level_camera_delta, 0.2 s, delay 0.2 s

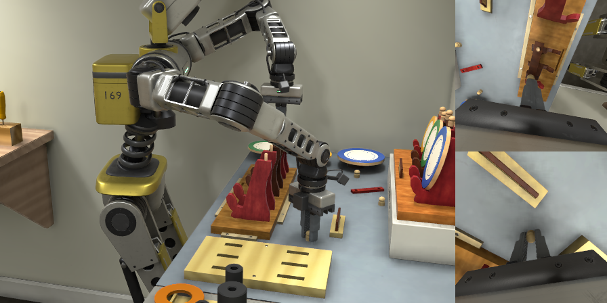R 201 625 1264, 0 100 0, 59 0 -81, 17. L 150 436 1555, 0 100 0, -97 0 25, 0. Base. Camera 640, 0 31 95, 100 0 0

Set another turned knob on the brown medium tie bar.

R501500500500500500483 L506483500500502499535 B500500500
